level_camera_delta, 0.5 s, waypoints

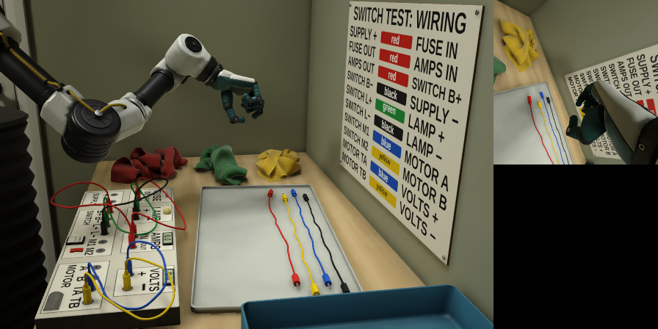R 10 291 1212, 37 88 -29, 81 -15 56, 11, tips 18 28 107, 18 65 108, 6 44 75, -10 40 66, -21 39 60. Base. Camera 503, 0 31 95, 100 0 0

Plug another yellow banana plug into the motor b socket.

R570632492542540530501t500500500i500499500m500500500r500500500l500500500 B500500500
